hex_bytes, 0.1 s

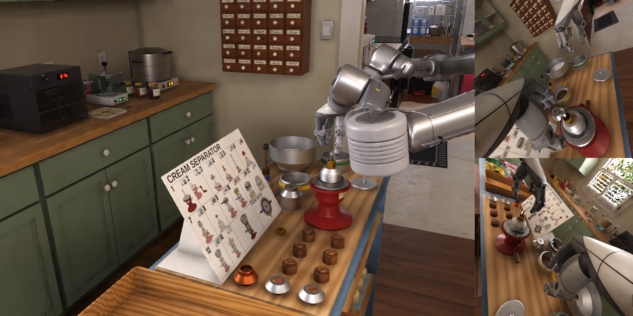R 386 413 1414, 0 100 0, -97 0 -26, 30, tips 15 28 134, 26 74 135, 7 74 136, -11 43 71. L 260 415 1175, -1 100 0, 25 0 -97, 68, tips 12 -9 134, 25 -93 136, 7 -93 135, -11 -44 68. Base. Camera 679, -1 35 93, 100 2 0

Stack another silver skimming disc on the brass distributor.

8068027FE800800800B5D8008008008008008008008008008008008007698EA834800800800586800800800800800800800800800800800800800800800
